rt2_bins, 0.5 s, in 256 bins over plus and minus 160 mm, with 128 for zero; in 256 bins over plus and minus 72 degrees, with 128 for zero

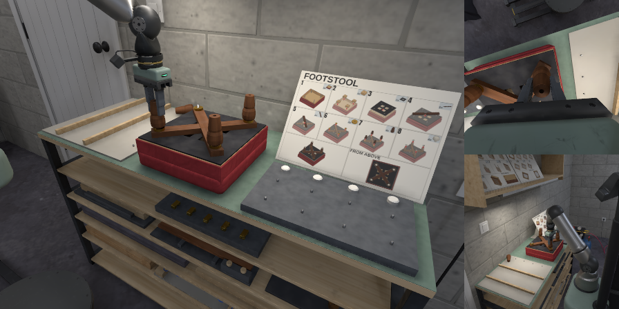R 432 -323 182, 0 0 -100, 19 98 0, 33. Base. Camera -89 -864 457, 75 42 -51, 49 -87 2

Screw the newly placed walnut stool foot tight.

0 128 128 128 128 128 128 144 128 128 128
